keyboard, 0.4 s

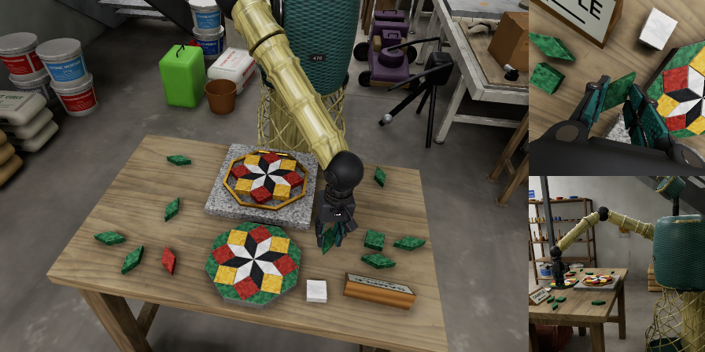R 172 764 577, -1 100 0, -100 -1 -4, 34. Base. Camera 852, 0 69 72, 100 -1 0

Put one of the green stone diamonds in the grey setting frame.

> a32 r34 w37 e12 x10
